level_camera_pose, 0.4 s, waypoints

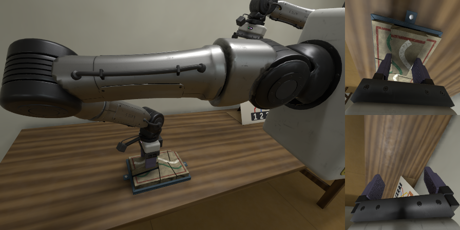R 304 69 753, -15 99 -1, -75 -11 65, 94. L -47 459 491, 0 100 0, -40 0 92, 50. Base. Camera 536, 5 47 88, 99 -10 0
R576517438485599499425489565094 L488615373500600500460500592050 B500500500

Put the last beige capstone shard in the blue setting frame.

L488615373500600500460500592041
